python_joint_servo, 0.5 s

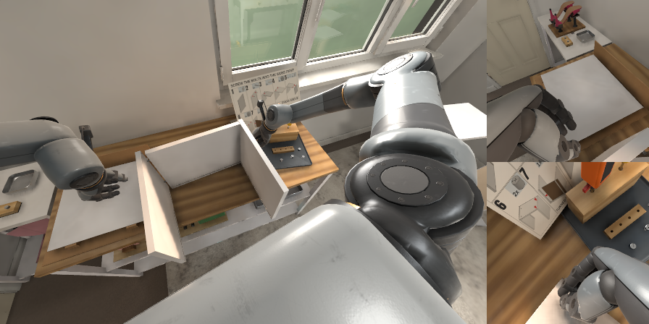R joints 67 76 -110 81 -52 27 -94, 566 -303 907, 24 77 -59, 14 -63 -77, 0, tips 16 43 122, 24 54 125, 6 52 125, -14 62 120. L joints 114 67 -124 116 -104 60 -18, 509 181 1057, 31 -37 -88, -20 -93 32, 15, tips 17 -31 124, 25 -62 125, 6 -63 125, -14 -63 121. Torso joints 767. Base. Head -29 55. Camera 112 -34 1515, 50 -27 -82, -48 -88 0
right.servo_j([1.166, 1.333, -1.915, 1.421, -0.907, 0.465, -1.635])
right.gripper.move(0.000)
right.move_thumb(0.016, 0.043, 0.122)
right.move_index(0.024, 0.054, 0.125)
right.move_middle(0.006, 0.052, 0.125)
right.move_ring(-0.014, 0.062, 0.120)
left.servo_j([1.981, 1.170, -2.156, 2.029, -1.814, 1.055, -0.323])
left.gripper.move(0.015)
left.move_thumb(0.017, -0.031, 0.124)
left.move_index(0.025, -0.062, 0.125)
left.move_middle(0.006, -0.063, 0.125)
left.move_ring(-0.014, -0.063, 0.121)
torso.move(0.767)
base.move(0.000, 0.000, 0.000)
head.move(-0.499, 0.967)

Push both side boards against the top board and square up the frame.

right.servo_j([1.162, 1.332, -1.913, 1.418, -0.903, 0.466, -1.641])
right.move_thumb(0.016, 0.043, 0.121)
right.move_index(0.024, 0.051, 0.124)
right.move_middle(0.006, 0.052, 0.124)
left.servo_j([1.652, 1.133, -2.088, 1.659, -1.593, 0.669, -0.780])
left.gripper.move(0.000)
left.move_thumb(0.017, -0.039, 0.124)
left.move_index(0.025, -0.054, 0.125)
left.move_middle(0.006, -0.052, 0.125)
left.move_ring(-0.014, -0.054, 0.121)
